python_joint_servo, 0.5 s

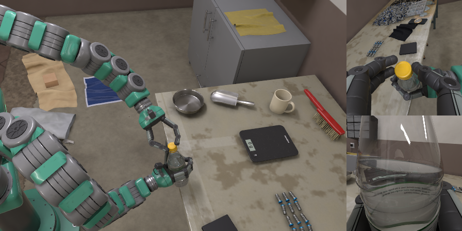R joints 15 24 29 30 104 29 -123, 724 -357 112, 98 10 16, 7 -98 16, 0, tips 0 -5 141, 12 6 143, -12 7 143. L joints 0 14 -29 20 130 17 -47, 650 -341 232, 26 -84 -47, -93 -9 -35, 24, tips 0 21 145, 12 -19 146, -12 -23 147. Camera 344 -881 1078, 33 58 -75, 90 -43 6
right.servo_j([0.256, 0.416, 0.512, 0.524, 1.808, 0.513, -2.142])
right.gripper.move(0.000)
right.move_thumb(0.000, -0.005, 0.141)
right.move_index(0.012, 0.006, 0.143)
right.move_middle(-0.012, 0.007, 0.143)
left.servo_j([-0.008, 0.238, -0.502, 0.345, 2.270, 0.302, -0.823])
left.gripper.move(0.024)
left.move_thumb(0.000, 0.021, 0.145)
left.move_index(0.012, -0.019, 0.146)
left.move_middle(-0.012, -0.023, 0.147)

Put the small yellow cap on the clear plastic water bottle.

right.servo_j([0.260, 0.413, 0.515, 0.526, 1.807, 0.506, -2.153])
right.move_thumb(0.000, 0.002, 0.138)
right.move_index(0.012, 0.001, 0.141)
right.move_middle(-0.012, 0.001, 0.141)
left.servo_j([-0.063, 0.240, -0.454, 0.333, 2.027, 0.266, -0.516])
left.gripper.move(0.027)
left.move_thumb(0.000, 0.022, 0.145)
left.move_index(0.012, -0.020, 0.146)
left.move_middle(-0.012, -0.024, 0.147)
